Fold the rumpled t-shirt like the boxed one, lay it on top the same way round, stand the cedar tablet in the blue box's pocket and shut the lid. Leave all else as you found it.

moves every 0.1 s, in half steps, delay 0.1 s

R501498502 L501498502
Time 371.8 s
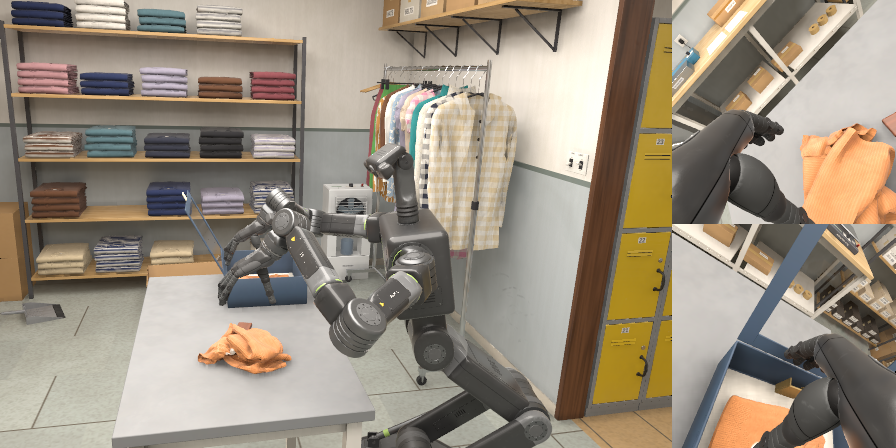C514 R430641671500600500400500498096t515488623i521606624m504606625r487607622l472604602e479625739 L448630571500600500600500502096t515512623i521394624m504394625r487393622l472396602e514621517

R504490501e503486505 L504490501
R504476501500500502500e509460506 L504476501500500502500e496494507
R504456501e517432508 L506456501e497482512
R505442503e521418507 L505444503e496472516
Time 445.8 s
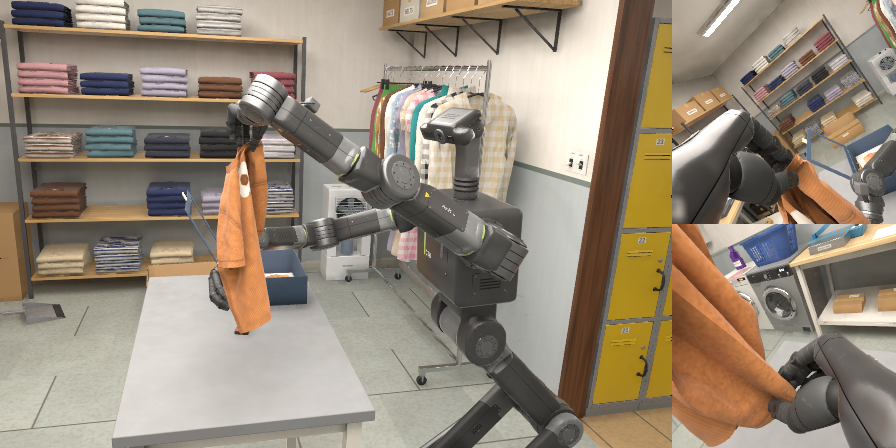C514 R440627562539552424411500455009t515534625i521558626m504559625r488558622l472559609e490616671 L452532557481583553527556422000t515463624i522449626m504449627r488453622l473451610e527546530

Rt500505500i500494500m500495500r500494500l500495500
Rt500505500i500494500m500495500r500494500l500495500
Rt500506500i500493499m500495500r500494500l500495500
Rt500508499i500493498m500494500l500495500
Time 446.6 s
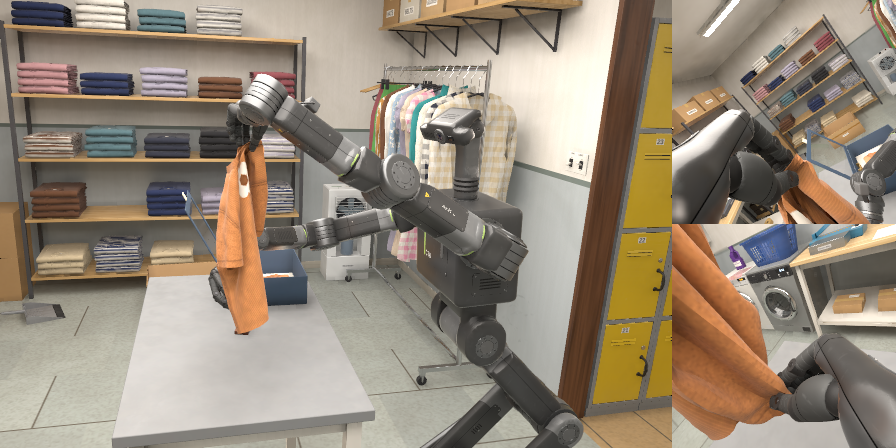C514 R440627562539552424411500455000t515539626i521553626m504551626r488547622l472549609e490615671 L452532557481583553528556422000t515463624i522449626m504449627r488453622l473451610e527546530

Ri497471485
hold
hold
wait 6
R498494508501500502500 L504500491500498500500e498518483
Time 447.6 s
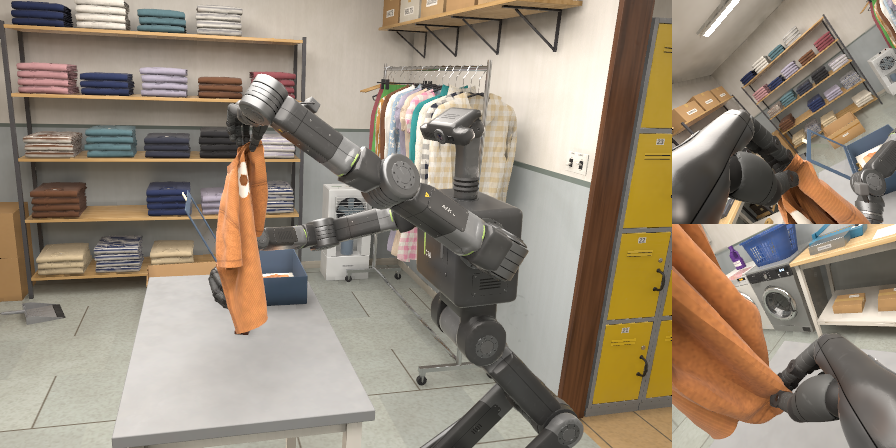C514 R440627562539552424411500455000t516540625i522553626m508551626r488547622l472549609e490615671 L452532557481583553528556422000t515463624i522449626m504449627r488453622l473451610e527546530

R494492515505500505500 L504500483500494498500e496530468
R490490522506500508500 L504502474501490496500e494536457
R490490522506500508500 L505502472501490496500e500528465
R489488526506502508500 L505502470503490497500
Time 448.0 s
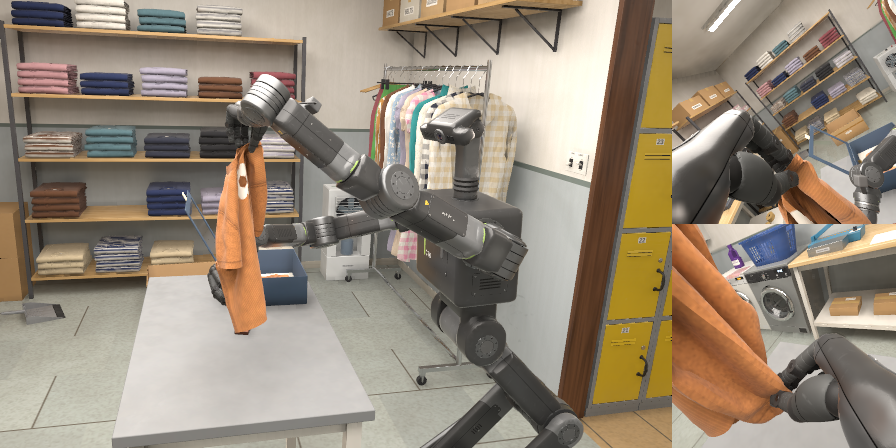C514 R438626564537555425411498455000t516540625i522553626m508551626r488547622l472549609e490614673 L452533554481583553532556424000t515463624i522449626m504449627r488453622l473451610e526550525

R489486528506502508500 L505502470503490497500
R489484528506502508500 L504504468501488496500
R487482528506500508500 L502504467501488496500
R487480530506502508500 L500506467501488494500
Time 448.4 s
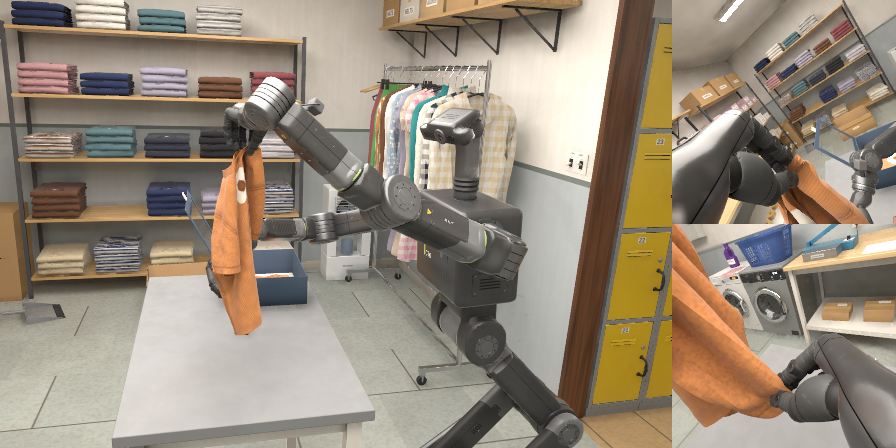C514 R435624570533560427410496456000t516540625i522553626m508551626r488547622l472549609e490612676 L452533548479583552539556427000t515463624i522449626m504449627r488453622l473451610e527554518

R487480530508502510500 L500508465501486494500
R487480530508502510500e498476516 L502508466501486494500
R487478530508502510500 L502510466501486496500
R487474530508502510500 L500512465501486496500
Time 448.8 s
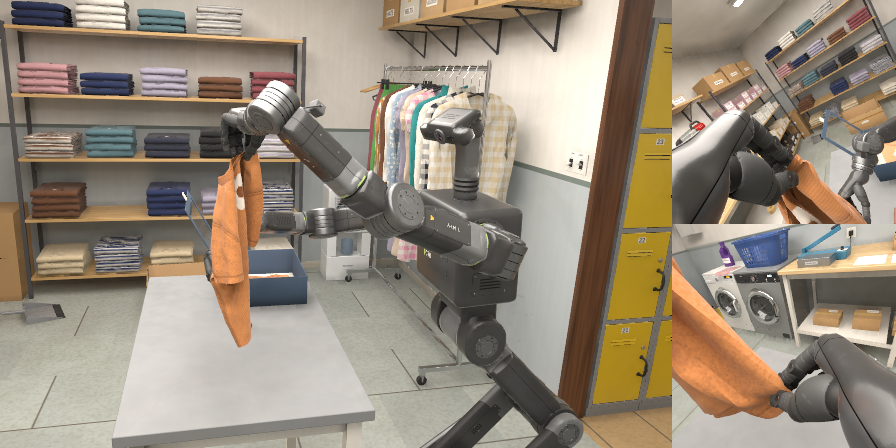C514 R432621575528566430410492456000t516540625i522553626m508551626r488547622l472549609e490609679 L451535541477583551547555431000t515463624i522449626m504449627r488453622l473451610e528557513

R486474532508502510500 L500514465501486494500
R484470531510500511500 L498516465501484494500
R487470530510500511500 L498516465501484494500
R487466530510502511500 L498518465501484494500
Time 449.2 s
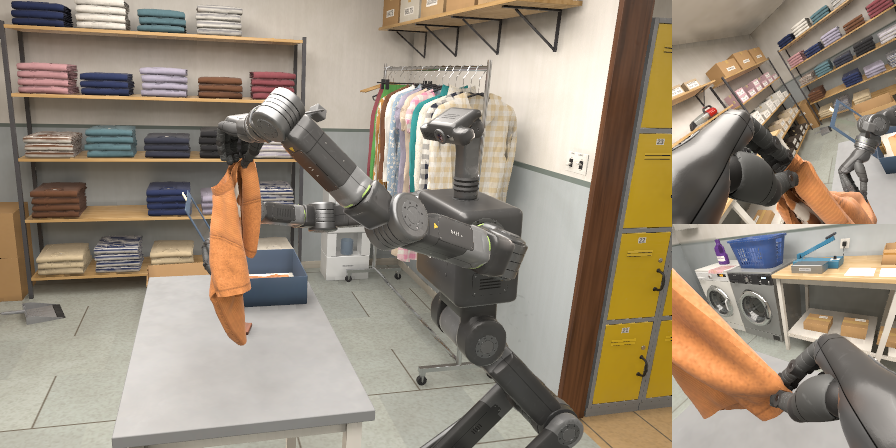C514 R429616581523571434411489457000t516540625i522553626m508551626r488547622l472549609e490604682 L450538534475583550556554437000t515463624i522449626m504449627r488453622l473451610e529561508

R487468530508502510500 L498520465502484492500
R487464528508502510500 L498520467501484494500
R487464528510502511500 L496522468501484494500
R487462526510502511500 L496524468501484494500
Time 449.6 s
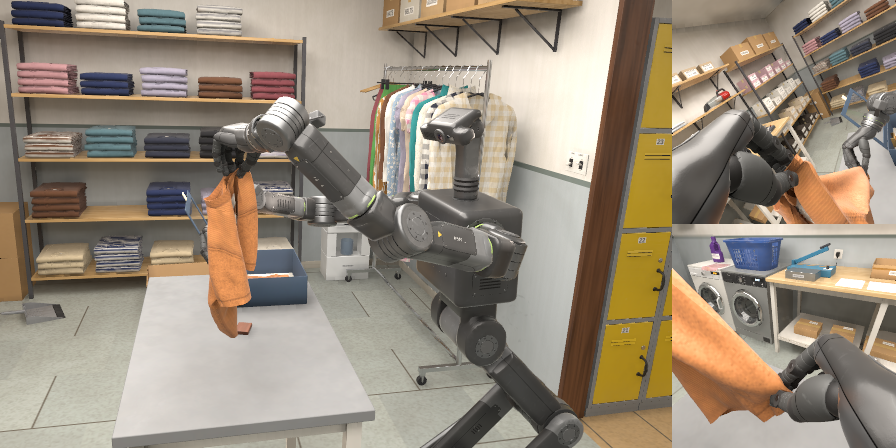C514 R425611587517576438411485457000t516540625i522553626m508551626r488547622l472549609e490600684 L449543527474584548564552444000t515463624i522449626m504449627r488453622l473451610e531565503

R487462526510502511500 L496524468501484494500
R488460524508502510500 L495526470501484494500
R490458524509502513500 L495526472501484494500
R490456522509502513500 L494528474501484494500
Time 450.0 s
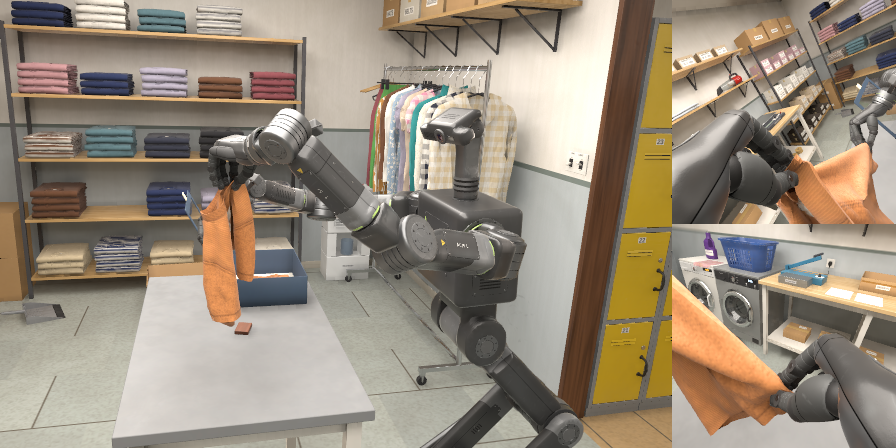C514 R422604592511581442411482457000t516540625i522553626m508551626r488547622l472549609e489595685 L448548521472584546572550452000t515463624i522449626m504448627r488453622l473451610e533570499

R491456520509502513500 L494528474501484494500
R491456518510502511500 L494530476502484492500
R492456517510502511500 L493530478500484492500
R492456515508502510500e497466495 L493530480499484494500m501517490
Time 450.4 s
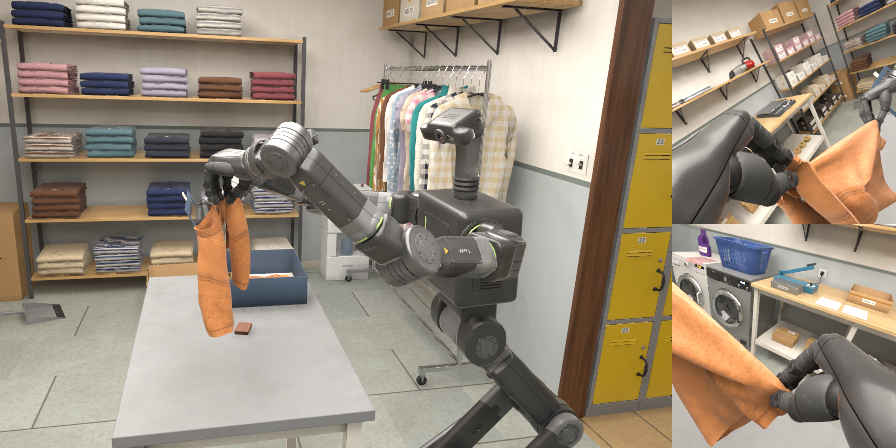C514 R420596596504585448412478457000t516540625i522553626m508551626r488547622l472549609e489591685 L446554516472585544579547461000t515463624i522449626m504448627r488453622l473451610e534574496

R492456515508502510500 L492530482501484494500
R492454515508502510500 L492532482501484494500
R493454511510502511500 L492530484501484494500
R494456509508502510500 L491530485501484494500
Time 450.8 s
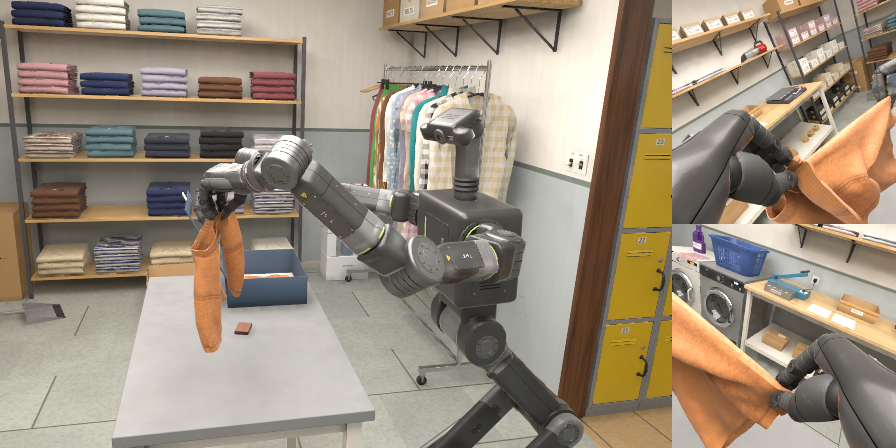C514 R418588598497588453413474457000t516540625i522553626m508551626r488547622l472549609e489585685 L444561512471586542585544469000t514463624i522449626m504448627r488453622l473451610e536578494

R494458507508502510500 L491530487501486494500
R496458507508502510500 L490532489501486494500
R497458505508502510500 L490530491501486496500
R497458505508502510500 L490528491501486496500
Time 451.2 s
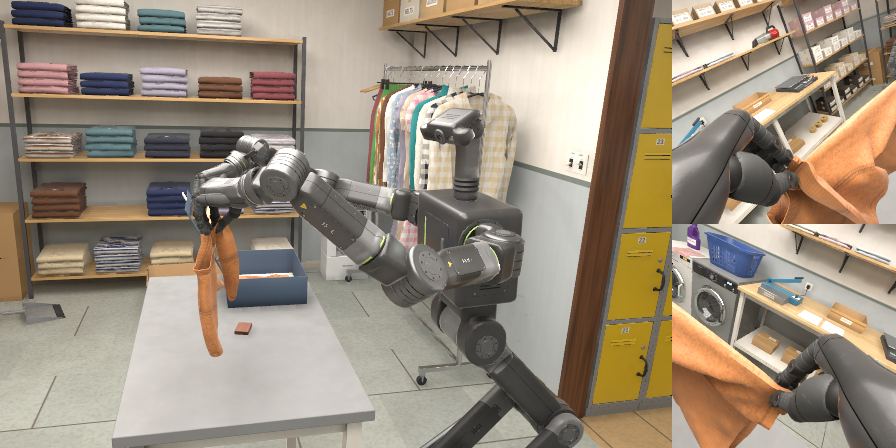C514 R416580599491590458415471457000t516540625i522553627m508551626r488547622l472549609e489580683 L441567510470586540589541478000t514463624i522449626m504448627r488453622l473451610e537582492

R497460503506502508500 L491526494499486496500e506508493
R497460503506500508500 L491526496499488494500
R498462501506500508500 L493526496499488494500
R500464502506502508500 L493524496501488496500
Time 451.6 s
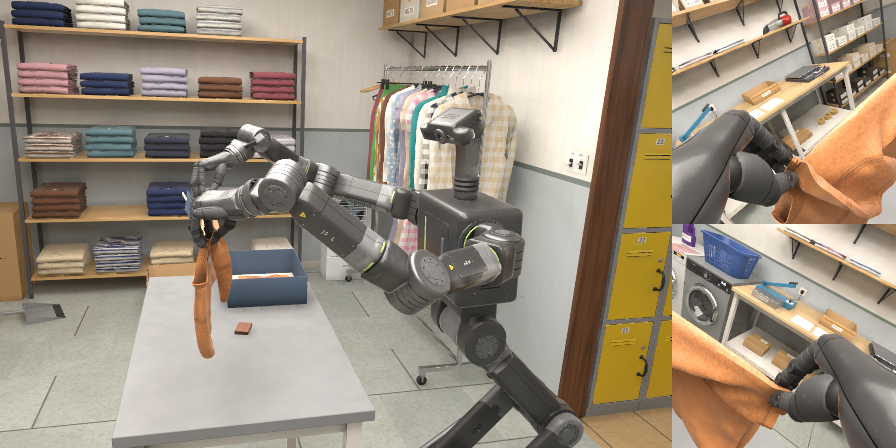C514 R415573600486591462416468456000t516541625i522553627m508551626r488547622l472549609e489575680 L439573508470587538591538486000t514463624i522449626m504448627r488453622l473451610e538585490

R500468500506502508500 L492522498501490496500
R500468500504502507500 L492520498501490496500
R500472500504500507500 L494518501501492496500
R500480502 L496512499500494498500
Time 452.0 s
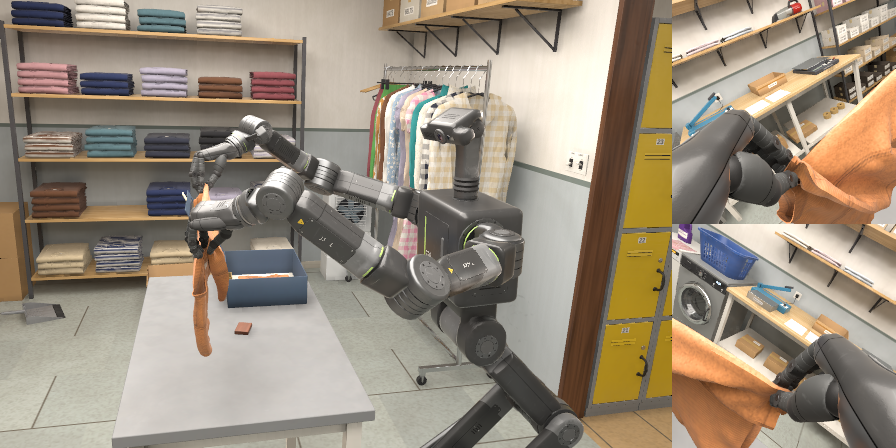C514 R414567599481592466417466456000t516541625i522553627m508551626r488547622l472549609e489571678 L437577508470588537593535493000t514463624i522449626m504448627r488453622l473451610e539587490

L500504500
L502498500498498500500
hold
hold
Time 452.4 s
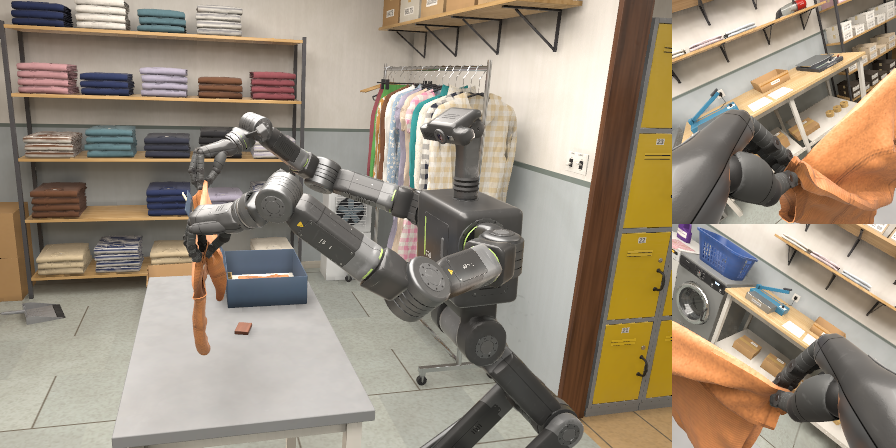C514 R414566599479592467418465455000t516541625i522553627m508551626r488547622l472549609e489570677 L436579508469588537594535495000t514463624i522449626m504448627r488453622l473451610e539588490

hold
hold
hold
hold
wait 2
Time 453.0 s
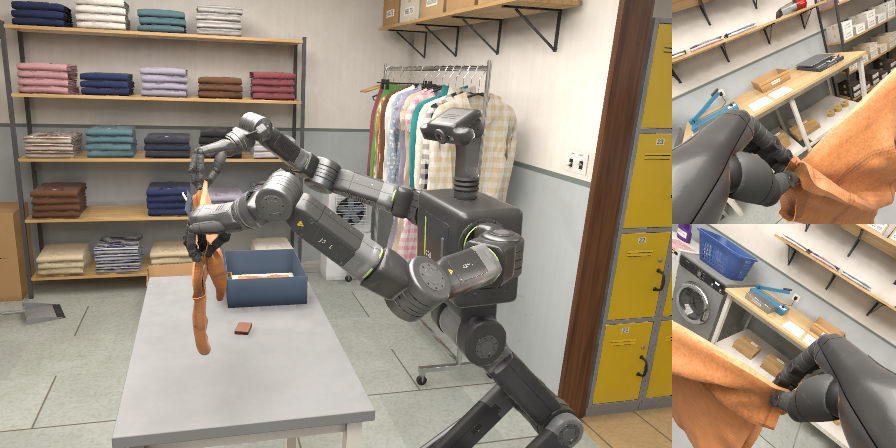C514 R414566599479592467418465455000t516541625i522553627m508551626r488547622l472549609e489570677 L436579508469588536594535495000t514463624i522449626m504448627r488453622l473451610e539588490

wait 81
R517498504500500498500 L518500502499500498500
R533498506503500495500 L533502506498500493500
R545498509503500495500e507494522 L546502507496500491500
R547498510503500495500e508492525 L548502508496500491500
R547500510502500492500 L548504508496500491500
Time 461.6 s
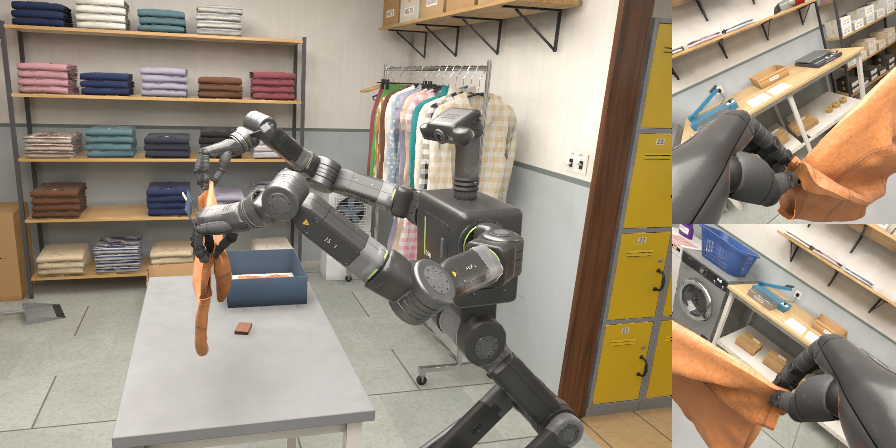C514 R418566599481593468417468455000t516541625i522553627m508551626r488547622l472549609e490569679 L441579508472589536595532495000t514463624i522449626m504448627r488453622l473451610e541589488

R547500510502500492500 L547504510496500491500
R547504510502500492500 L548508508497500489500
R547502510504500493500 L550508508497500489500
R549502510504500493500 L550508508497500489500
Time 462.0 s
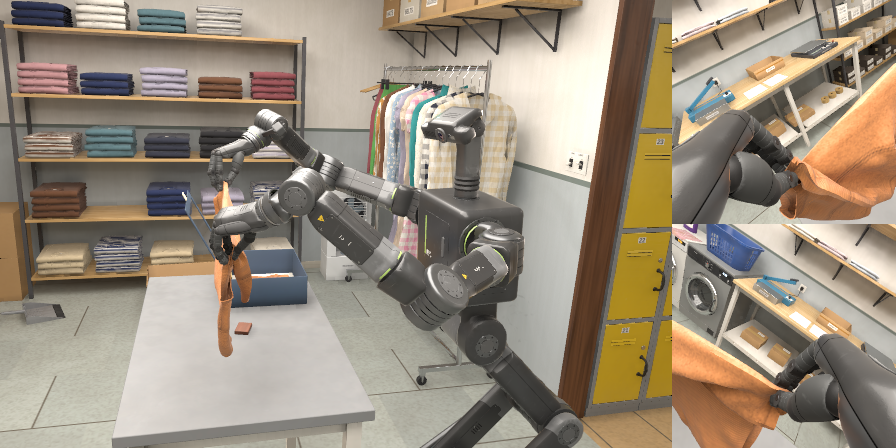C514 R427566601485594470415472454000t516541625i522553627m508551626r488547622l472549609e491569684 L449581510477591534596527494000t514463624i522449626m504448627r488453622l473451610e546590484

R551502511504500491500 L551508511497500489500
R553504511504500491500 L551508511497500489500
R551504511502500490500 L551510511495500488500
R551506511504500493500 L551510511495500488500
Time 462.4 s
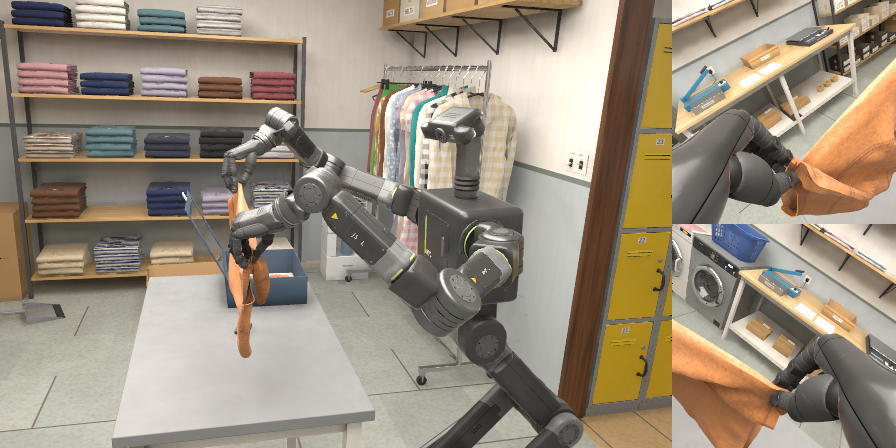C514 R436567602490596473414478454000t516541625i522553627m508551626r488547622l472549609e493568687 L459583512483593532598520494000t514463624i522449626m504448627r488453622l473451610e551590481

R550506512504500493500e511494521 L551512511497500489500
R554508513503500495500 L554514513496500493500e536502480
R558512516503500495500 L559516512497500495500
R562514517 L563516513497500497500
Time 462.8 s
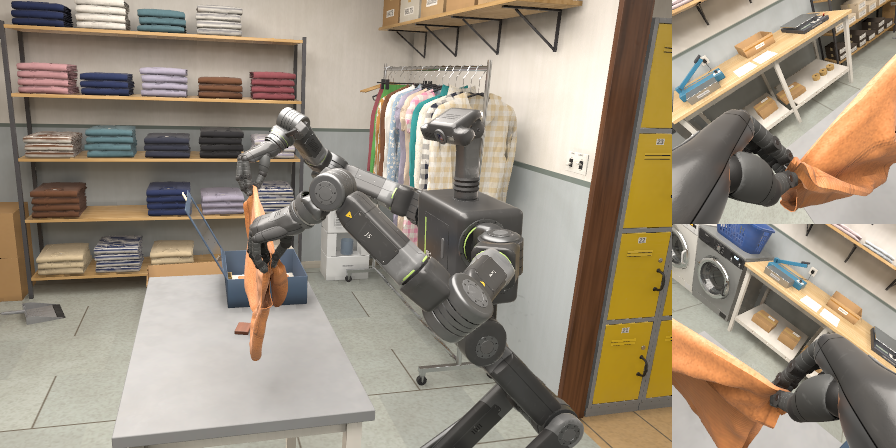C514 R446569604494597475413482454000t516541625i522553627m508551626r488547622l472549609e494568691 L468586514488595530599514494000t514463624i522449626m504448627r488453622l473451610e556592478

R564518518503500497500 L565520514
R564522518503500497500 L564522516497500497500
R564524518503500497500 L564524516497500497500
R562526517503500497500 L562524515497500497500
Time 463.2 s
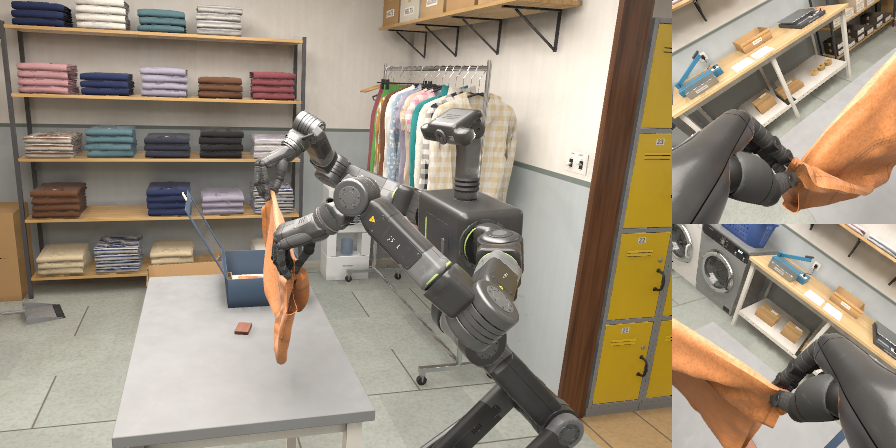C514 R457573606495597477413485454000t516541625i522553627m508551626r488547622l472549609e497569696 L480589516489595528599513494000t514463624i522449626m504448627r488453622l473451610e566593474

R557530518503500495500 L558526514497500497500
R552530515 L552524515497500497500
R544530513503500495500 L544526513497500497500
R534528513 L535526509497500495500
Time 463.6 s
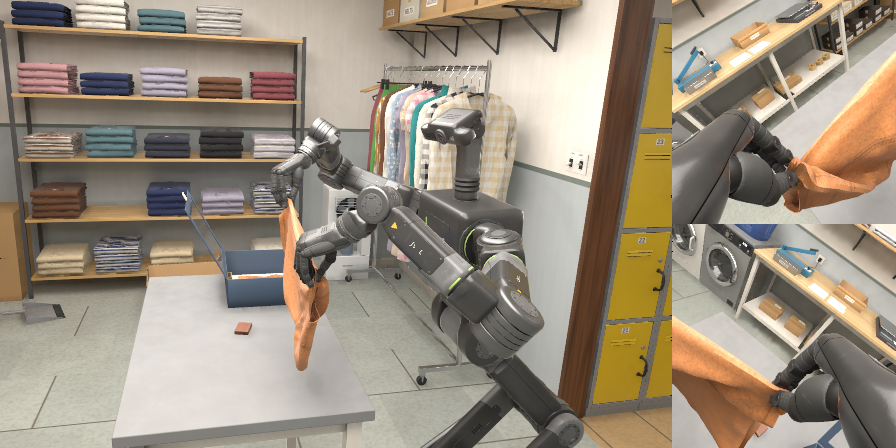C514 R468578609497598479412487454000t516541625i522553627m508551626r488547622l472549609e499571701 L490595519490596526599512494000t514463624i522449626m504448627r488453622l473451610e576594471

R522526510503500497500 L523526506
R511526505502500499500 L512524503497500497500
R500524502504500499500 L502522500494500499500
R490524500504500501500 L494522499494500501500
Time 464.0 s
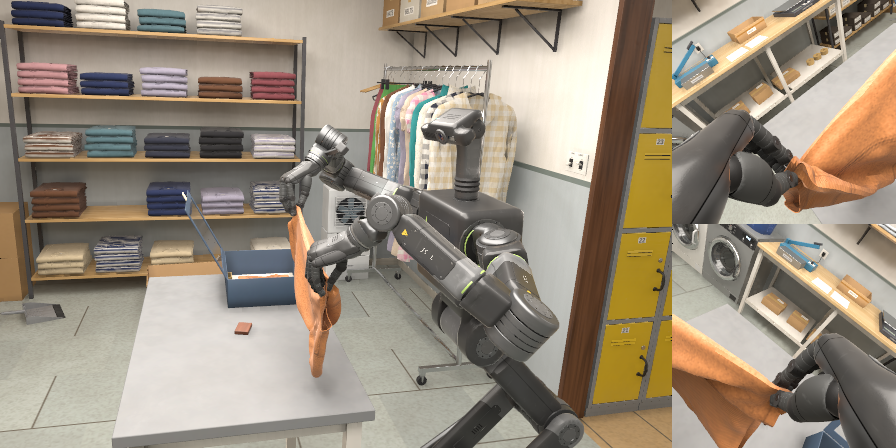C514 R473583610498598480412489454000t516541625i522553627m508551626r488547622l472549609e500572703 L495600520491596525599510494000t514463624i522449626m504448627r488453622l473451610e581595470

R484522498 L490522498494500501500
R478524497501500502500e499504498 L486522497494500501500
R474524496501500502500 L484522496494500501500
R470526495501500502500 L481524495494500501500
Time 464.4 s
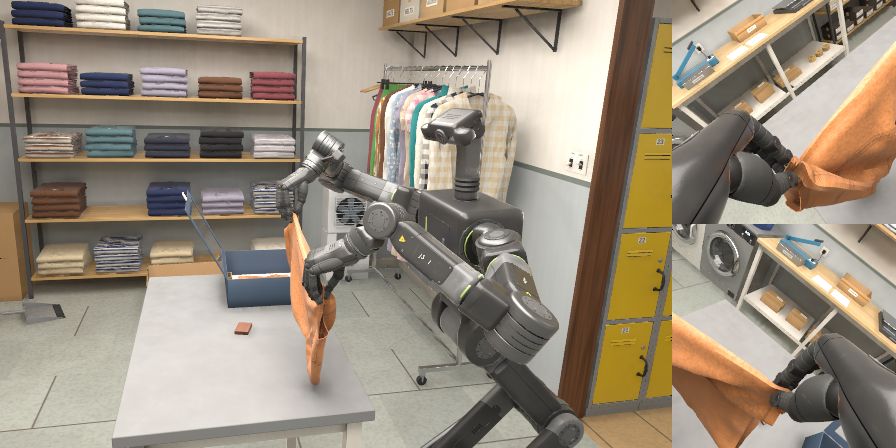C514 R470588610497598482412489454000t516541625i522553627m508551626r488547622l472549609e499574703 L493604520491597522599510494000t514463624i522449626m504448627r488453622l473451610e581596470

R467528494501500502500 L477526494
R459532492501500504500 L469528492496500501500
R451534490 L463528491496498501500
R443536488501500504500 L459528490495498503500e480508505
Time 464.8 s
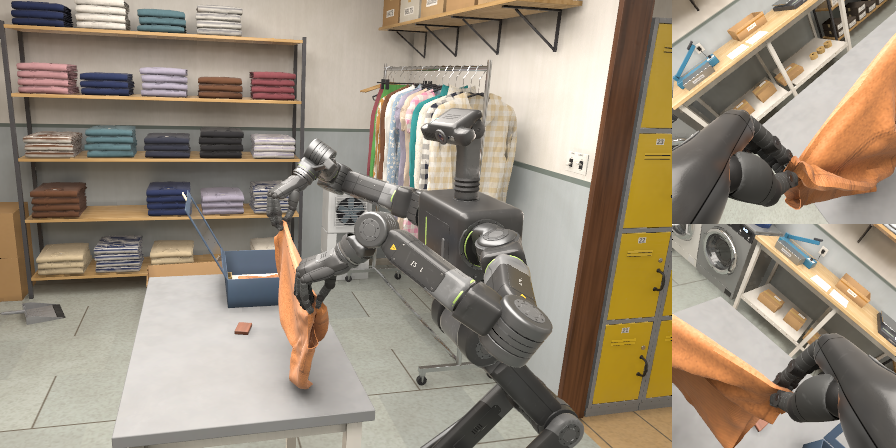C514 R463593608495599484412488454000t516541625i522553627m508551626r488547622l472549609e498576701 L488609519491598519599511494000t514463624i522449626m504448627r488453622l473451610e578598471

R445532490 L461526490496500501500
R465522493 L475516492496500501500
R486510499500500502500 L490508498
hold
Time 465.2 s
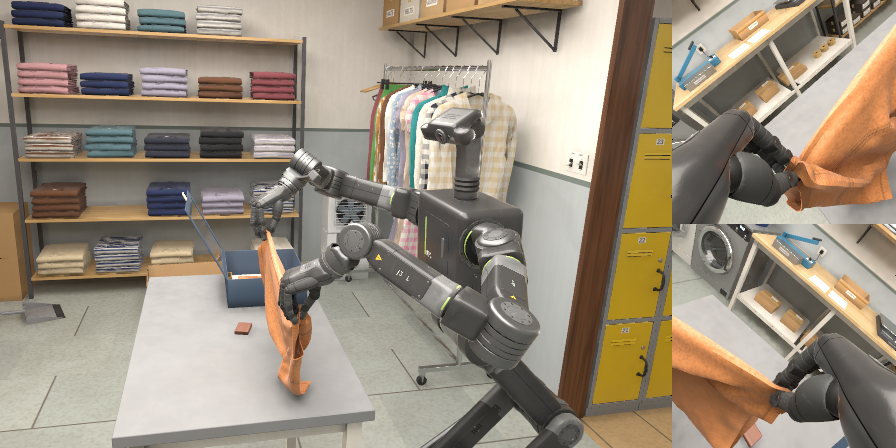C514 R453600605494599484412487453000t516541625i522553627m508551626r488547622l472549609e496579698 L481614517490598517599511494000t514463624i522449626m504448627r488453622l473451610e574600472

hold
hold
hold
R480512499 L485510494498500501500
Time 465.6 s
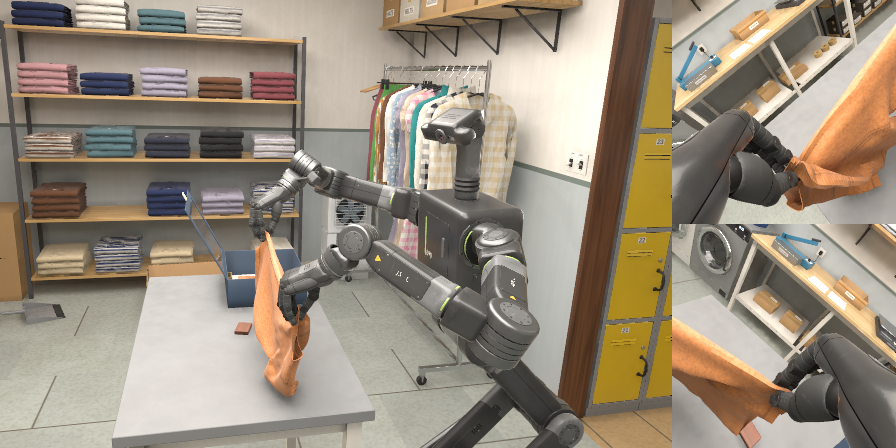C514 R453600605493599484413486454000t516541625i522553627m508551626r488547622l472549609e495580698 L481615517489598517599512494000t514463624i522449626m504448627r488453622l473451610e574600472

R459526492500500502500 L469520492496500501500
R447536489499500504500 L459530490
R449538489 L459532490496500501500
R452538492499500504500 L462534488
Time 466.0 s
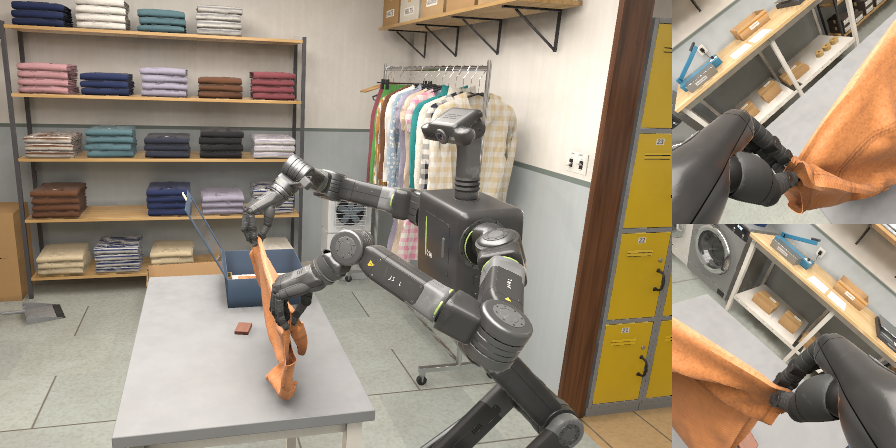C514 R446604604492598484413485454000t516541625i522553627m508551626r488547622l472549609e494582696 L476618516489598516599512494000t514463624i522449626m504448627r488453622l473451610e571602473

R455540491499500506500 L464534489
R457540491 L463534491496498501500
R456540493499500504500 L461534490
R456540493499500504500e493514486 L461536490
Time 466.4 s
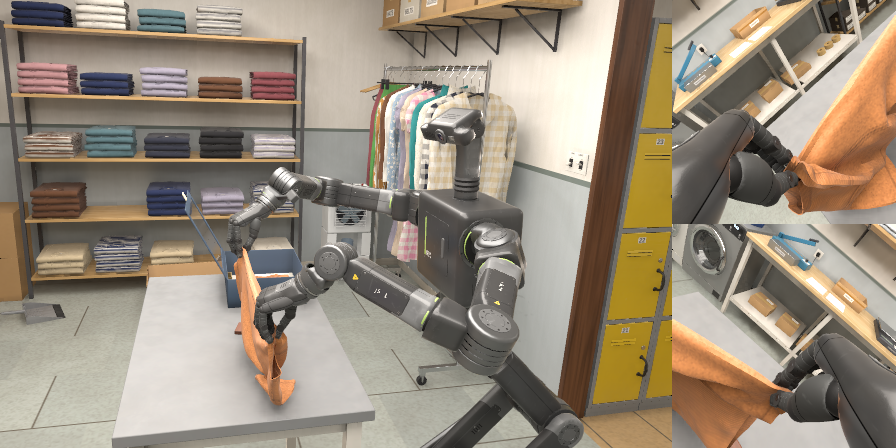C514 R437611601489598484413483454000t516541625i522553627m508551626r488547622l472549609e492586693 L469625514488598514599513494000t514463624i522449626m504448627r488453622l473451610e567605475

R457542491499500506500 L462536488498500501500
R457540491 L464536489496500501500
R459540492499502506500 L464536489
R459540492 L463536491496500501500
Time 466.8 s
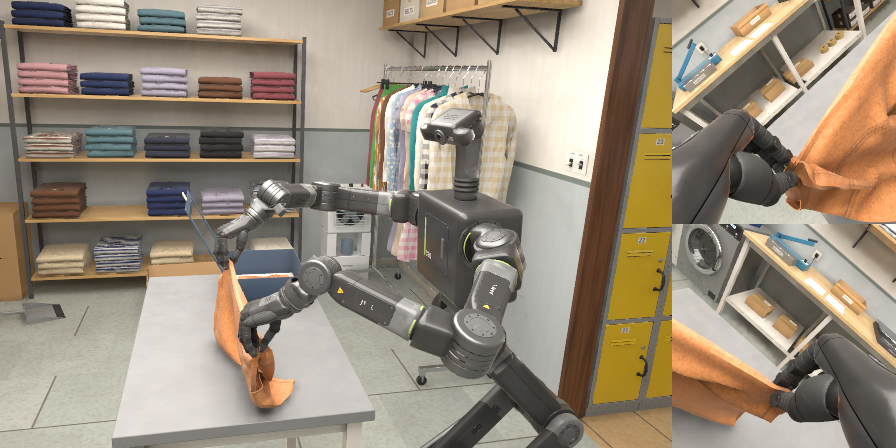C514 R428619600487598484414480454000t516541625i522553627m508551626r488547622l472549609e491589689 L461632512487598513599514494000t514463624i522449626m504448627r488453622l473451610e562608477

R460542494499500504500 L464536489
R461540492499500504500 L465532491495500503500
R462540495501500506500 L467532490
R463540493 L467532490496498501500
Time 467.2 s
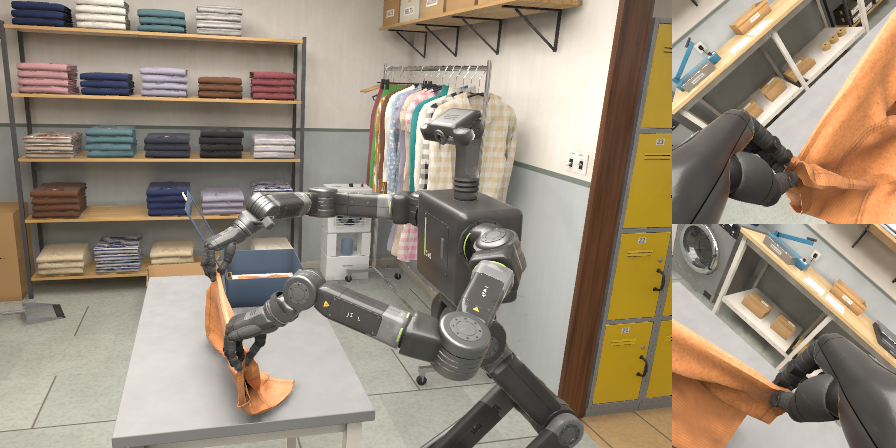C514 R420627598484597483414478454000t516541625i522553627m508551626r488547622l472549609e489594685 L454639510486598511599514494000t514463624i522449626m504448627r488453622l473451610e558611480

R462540495499500506500 L467534490
R463540493 L467534492496498499500e473506518
R462540495499502506500 L469532492e473504518
R465538493 L469530490496500501500
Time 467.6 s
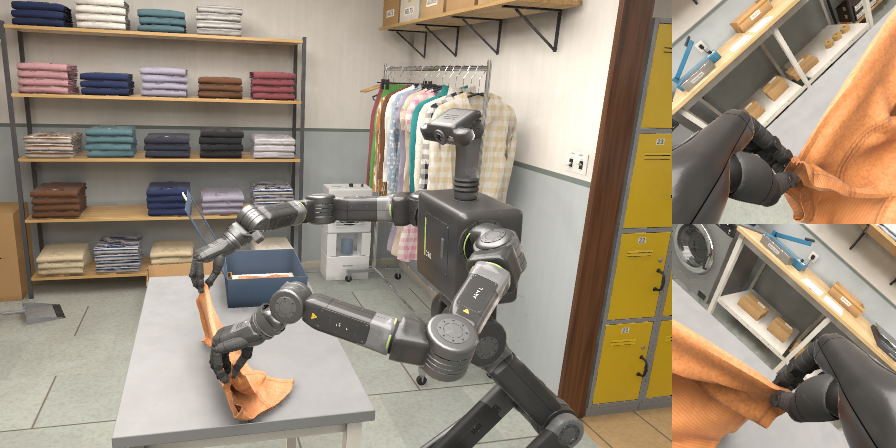C514 R413635596481597483415475454000t516541625i522553627m508551626r488547622l472549609e488598680 L447646508486599510599515494000t514463624i522449626m504448627r488453622l473451610e553613484

R464538495499500506500 L471530491496500501500
R467538494499500506500 L471530491
R466538496 L471528493
R468536494499500504500 L473526493496498499500
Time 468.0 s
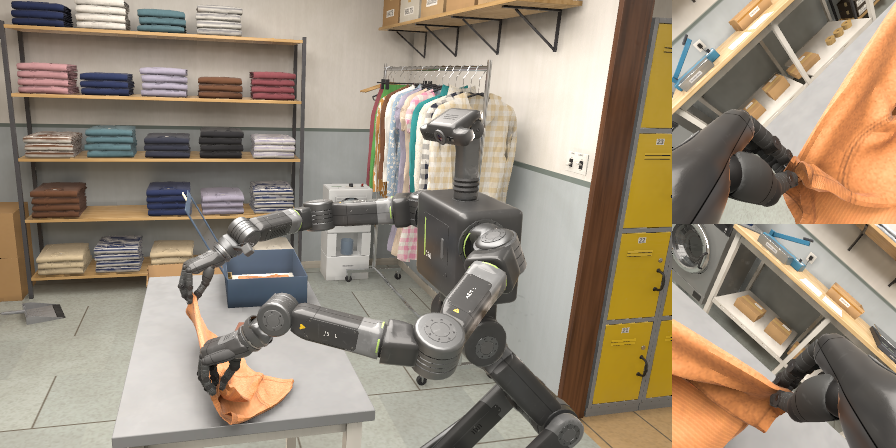C514 R405642594478596483415472455000t516541625i522553627m508551626r488547622l472549609e487602675 L441652507486599508599515494000t514463624i522449626m504448627r488453622l473451610e549615487

R470536497499500504500 L475526492
R472534497499502506500 L477524492496500501500
R476534496499502506500e500512467 L479522493496500501500
R476532496 L481520493
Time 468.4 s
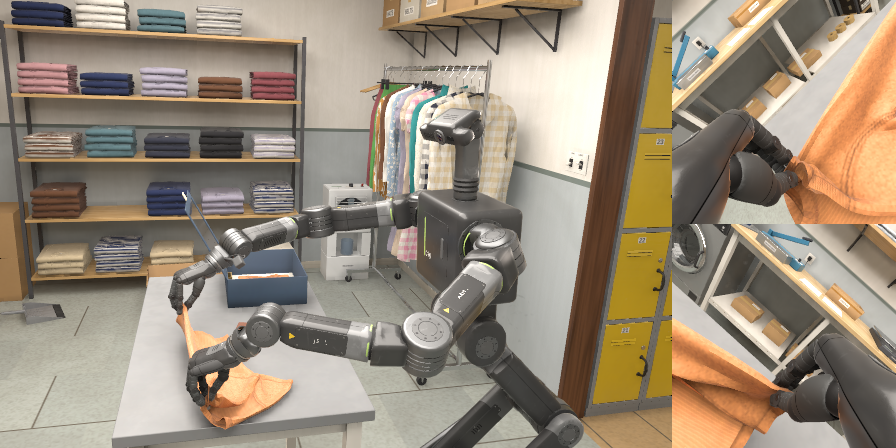C514 R399649592476595482416470455000t516541625i522553627m508551626r488547622l472549609e487605668 L435657505486599507599515494000t514463624i522449626m504448627r488453622l473451610e544616491

R478530499501500504500 L481518495496498499500
R480532499 L483518496496498499500
R482532500501502504500 L484516496494500501500
R482530500 L485514494
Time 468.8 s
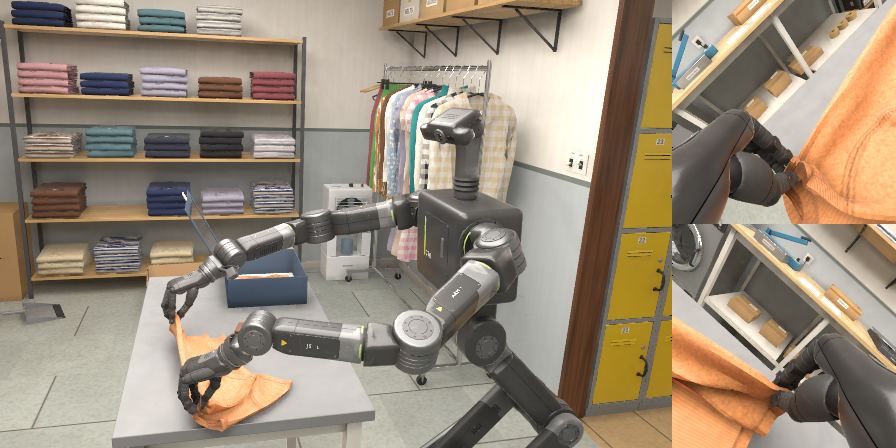C514 R395655591473595483416468455000t516541625i522553627m508551626r488547622l472549609e487607662 L431661505486599505599515494000t514463624i522449626m504448627r488453622l473451610e540617495

R484530498501500504500 L487514495496500501500
R484528498 L487512495496498499500
R486528499501500502500 L488512497496498499500
R488524499500502502500 L488510497496500499500
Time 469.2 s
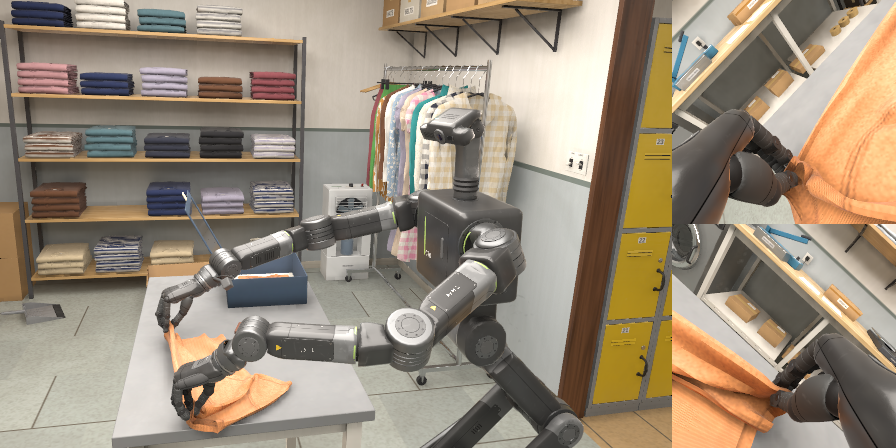C514 R391661590471594483417467455000t516541625i522553627m508551626r488547622l472549609e488610654 L428664504485599503599515494000t514463624i522449626m504448627r488453622l473451610e538617498

R489524501500502502500 L491510496496500501500
R495516503
L500504500
hold
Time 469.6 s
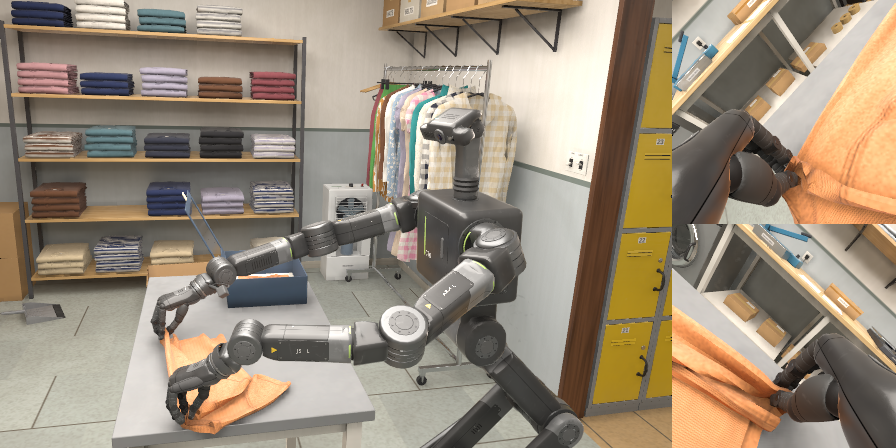C514 R388666589471594484417466456000t516541625i522553627m508551626r488547622l472549609e489612645 L426666503485599501599515494000t514463624i522449626m504448627r488453622l473451610e535617501

hold
hold
hold
hold
L504500499
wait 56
Lt507455474
Rt505538478i497476489m497491494r499504501l499504501 Lt506461479i497522489m501512492r499497500l499497500
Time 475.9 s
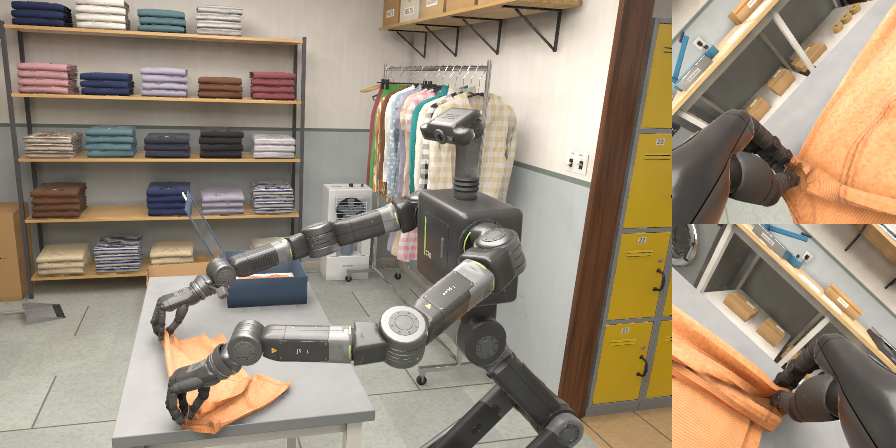C514 R388666589470594484417466456000t516541625i522553627m508551626r488547622l472549609e489612644 L426666503485599501599515494000t514463624i522449626m504448627r488453622l473451610e535617501

Rt501510494i499502499m496508499r499515502l497516503 Lt503483493i499499499m500496498r499488501l497487501
Rt499479500i499524500m497527500r498531501l498530502 Lt501510500i499484501m501485500r499479501l498474501
Rt500466500i500530499m498531500r499531500l500530500 Lt500521501i500480500m502478500r500476500l501475499
Rt500463500i499523498m499525500r502518498l502519498 Lt500526501i499478498m502481498r501484499
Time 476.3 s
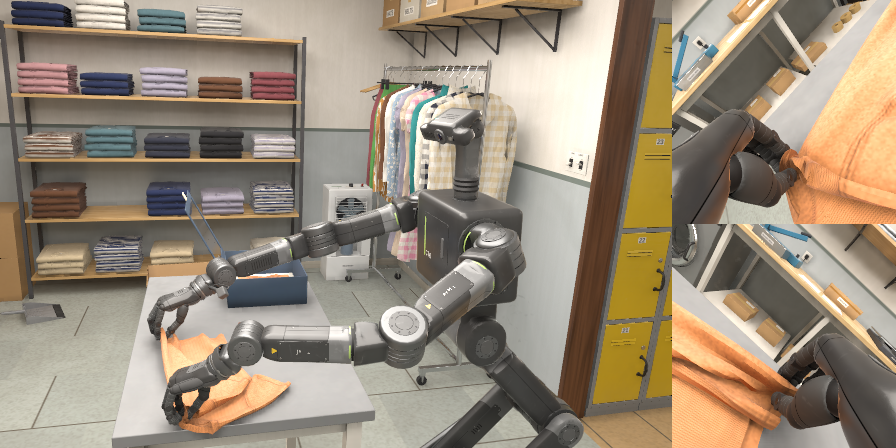C514 R388666590470594484417466456018t515534624i521566627m504568626r486570624l469571612e489612644 L426667503485599500599515494009t516463623i521440627m503439626r486437623l470433611e535617501

R506498499500500502500t500482499i500513498m500511499r502510498l502508498 Lt500515500i500487498m501489499r501491499
R506498501i500504499l502505498 Lt500504500i500496499m501496500
Ri500501500 Lt500499500
Rt500498500
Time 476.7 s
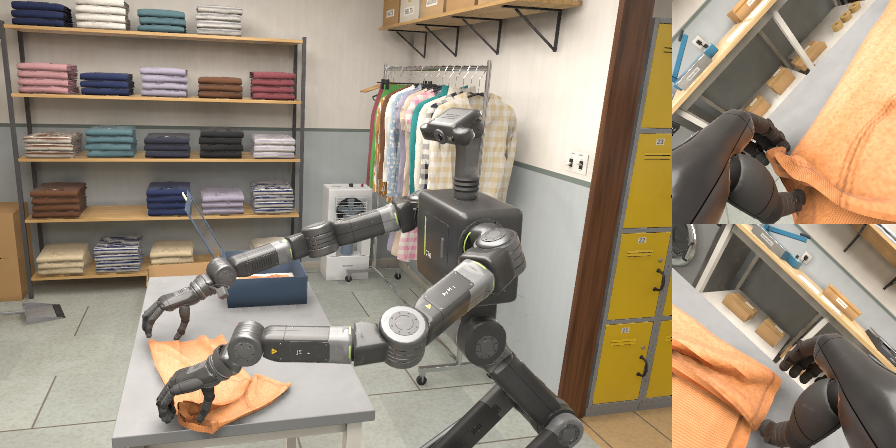C514 R388666590470594484417466456060t515510624i521585625m504585625r488585622l472586609e489612645 L426667503485599500599515494044t515483624i521424625m504424625r487425622l473422609e535617501

hold
hold
Rt499497500
R506500501500500500500t499497501
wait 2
R503500503t499496500
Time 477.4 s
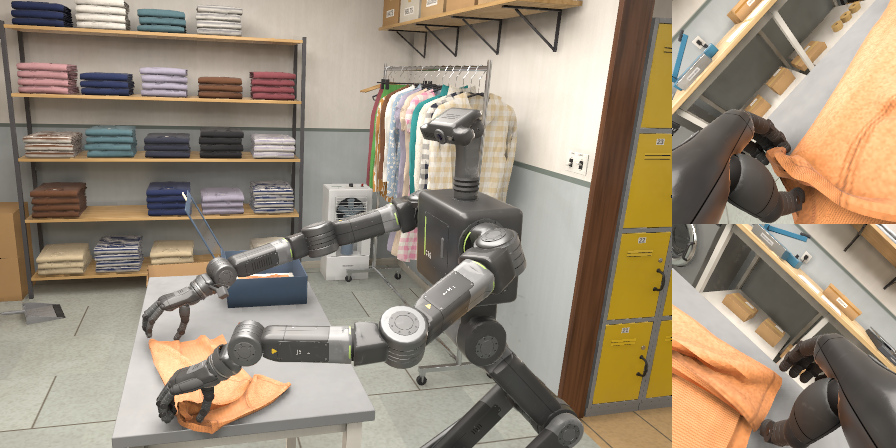C514 R388666590470594484417466456059t515510625i521584625m504585625r488585622l472587609e489612645 L426667503485599500599515494043t515482624i521425625m504424626r487424622l473422609e535617501

hold
hold
Rt499496500
hold
R505500503
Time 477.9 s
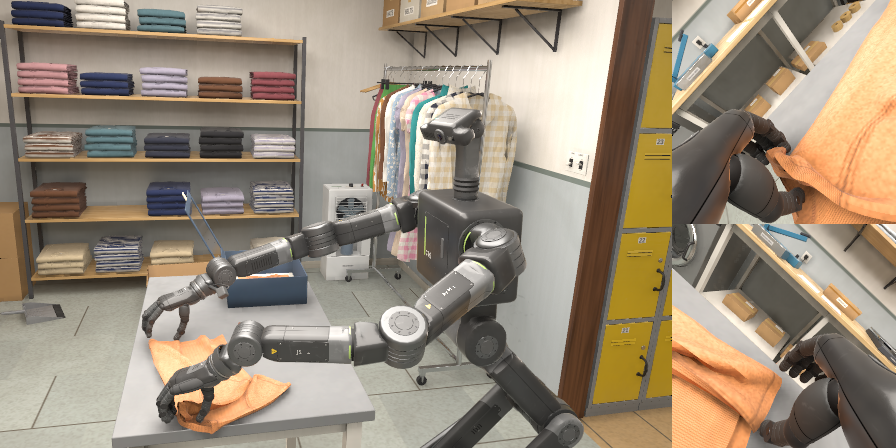C514 R388666590470594484417466456060t515510625i521584625m504585625r488585622l472587609e489612645 L426667503485599500599515494043t515482624i521425625m504424626r487424622l473422609e535617501

R505488503 L501488502
R505474503 L501476502
R505456503 L501464502
R507446504t500502499 L503460503
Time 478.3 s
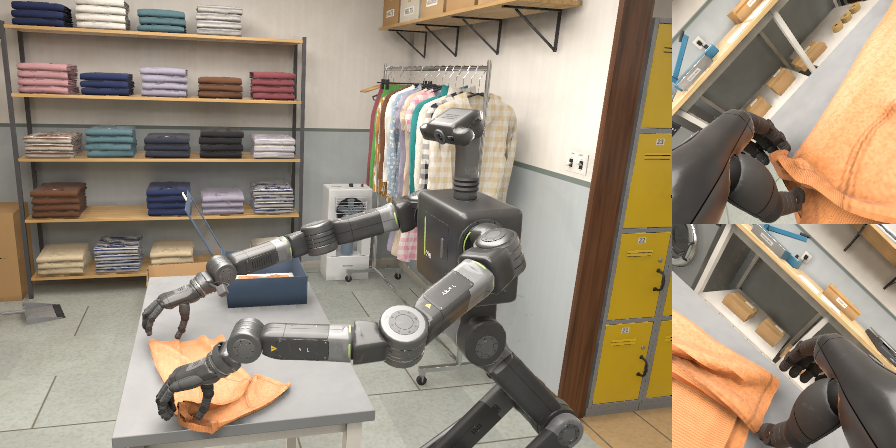C514 R388664590470594484417466456063t514506625i521584625m504585625r488585622l472587609e489611647 L426664503485599500599515494043t515482624i521425625m504424626r487424622l473422609e535617501

R512444503 L505460503
R514448503t501502500 L503458503
R514460503500500498500 L503460503
R514472503 L505460503
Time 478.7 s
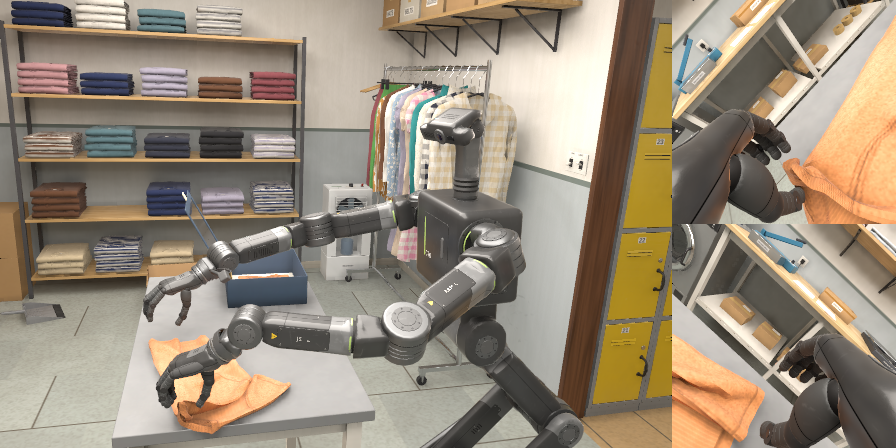C514 R389654590470594484417466456061t515508624i521584625m504585625r488585622l472587609e487607654 L426657503485599500599515494043t515482624i521425625m504424626r487424622l473422609e536614499

R514484503501504496500t500501500e496486509 L507464506
R516490504499510494500e496486507 L507464506
R521496507502514490500 L507468506500498498500
R525498508502514490500 L511470507
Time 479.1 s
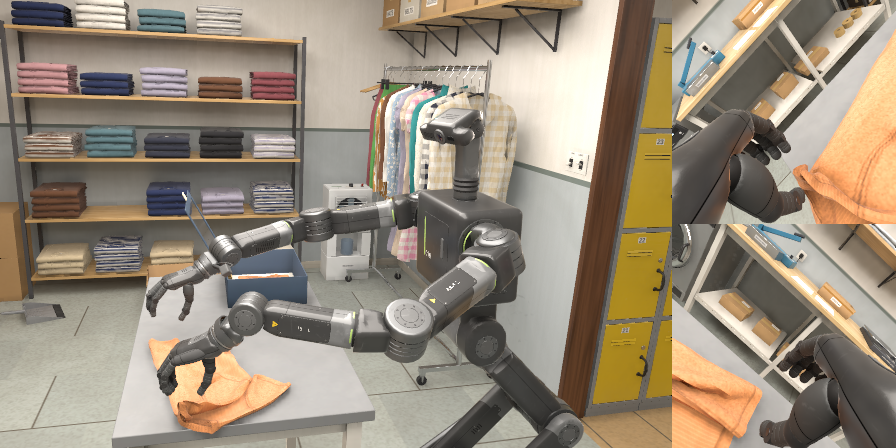C514 R392651591472595486414469459060t515509624i521584625m504585625r488585622l472587609e486604657 L427651504485599500599515494043t515482624i521425625m504424626r487424622l473422609e536612497

R528496511502516490500 L514470510501496496500
R529498515502516490500 L517470513
R535496517502516490500 L521470515499496496500e507484487
R538498520502514490500 L525472516
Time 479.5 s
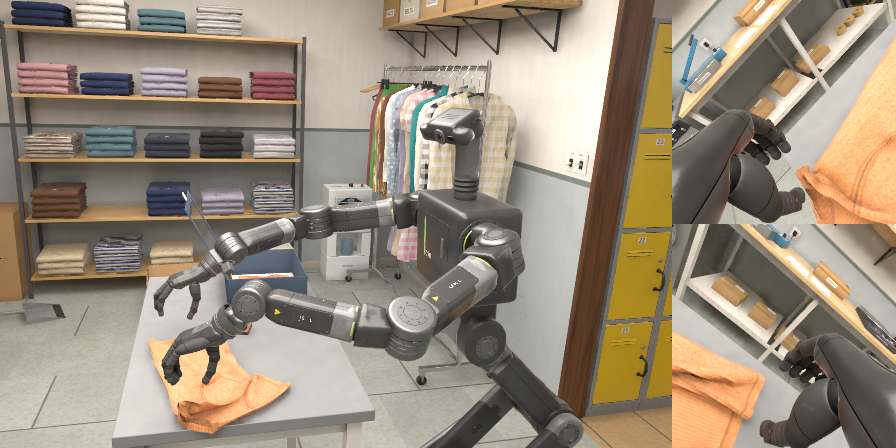C514 R397651593477597490409475468060t515509624i521584625m504585625r488585622l472587609e486603661 L430646505487599501599513496043t515482624i521425625m504424626r487424622l473422609e537610495

R542498521502514490500 L528474519499498496500
R546498524503516488500 L530474520500498498500
R550498525503516488500 L534474523501496496500
R551498527502514490500e502490533 L537476524
